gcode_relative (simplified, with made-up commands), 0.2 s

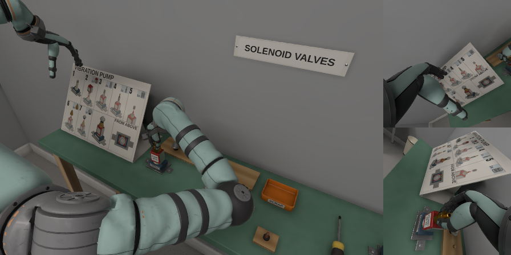R 465 -58 104, -1 -1 -100, 47 88 -1, 15, tips 14 26 104, 20 51 105, 5 55 106. L 359 154 370, 0 0 -100, -98 -19 0, 81, tips 13 10 103, 18 -89 104, 3 -90 105. Base. Camera -1 -476 617, 70 41 -58, 51 -86 1

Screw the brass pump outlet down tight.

T1 G91 G1 X0.4 Y0.6 Z0.4 A-0.2 B-0.1 C-23.6 S0.2
T2 G91 G1 X0.1 Y0.5 Z-0.1
